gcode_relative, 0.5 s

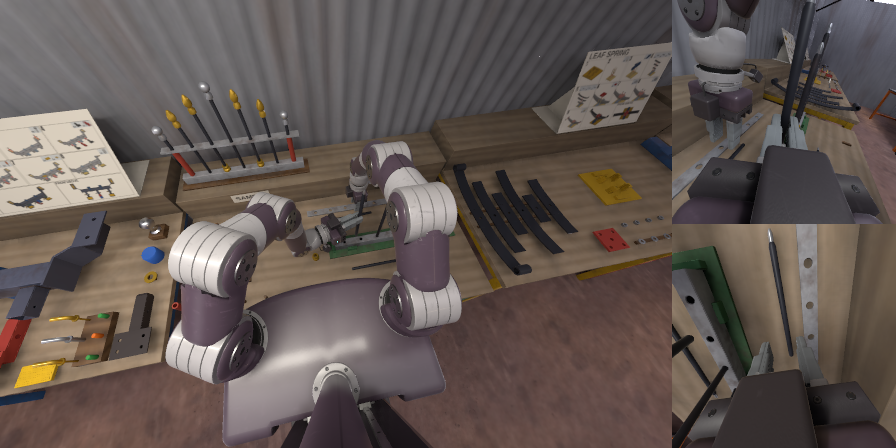R 518 -201 106, -1 0 -100, 100 4 -1, 35. L 390 -167 217, 30 -95 -4, -95 -30 4, 11. Base. Camera 8 -14 906, 47 -9 -88, -19 -98 0

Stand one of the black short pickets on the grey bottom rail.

T1 G91 G1 X0.0 Y-0.3 Z-0.1
T2 G91 G1 X-3.8 Y-17.5 Z-16.6 A-1.0 B-2.4 C-3.0 S0.3
